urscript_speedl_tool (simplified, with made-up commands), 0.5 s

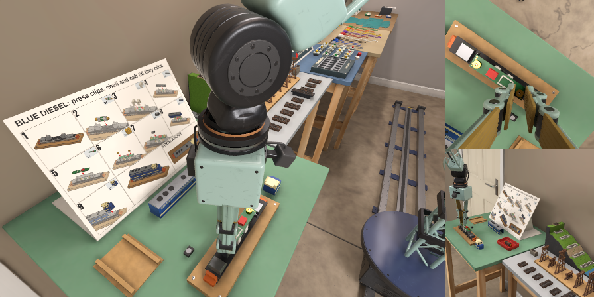R 15 418 256, 0 100 0, -10 0 -99, 19. Camera 505, 1 62 78, 100 -1 0

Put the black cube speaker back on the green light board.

speedl(in_tool([-0.071, -0.005, -0.030, 0.00, 0.00, -0.95]), a=5)
rq_move(217)
